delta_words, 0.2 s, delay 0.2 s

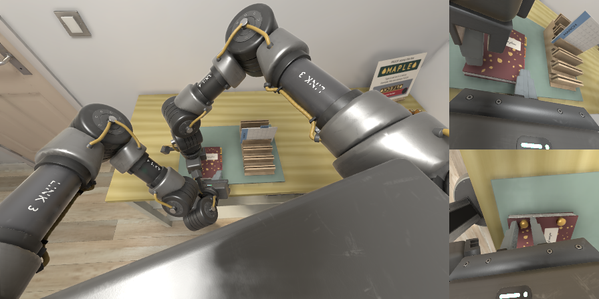R -109 610 304, 0 100 0, -21 0 98, 26. L -21 612 280, 22 53 82, 95 -29 -7, 0. Base. Head -20 57. Camera 1454, 0 84 54, 100 0 0

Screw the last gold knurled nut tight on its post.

R right 0 ccw 46 L left 1 down 4 tipnear 1 B500500500
